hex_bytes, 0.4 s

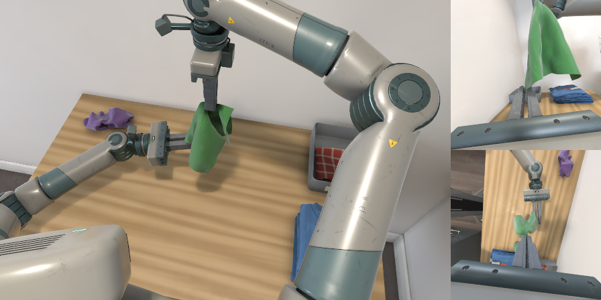R -19 558 526, 0 100 0, 18 0 98, 3. L -34 774 589, 99 -12 3, 3 0 -100, 9. Base. Camera 961, 2 81 58, 100 -2 0

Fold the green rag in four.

800800800800800800F6A800800800800800800F9C800800800
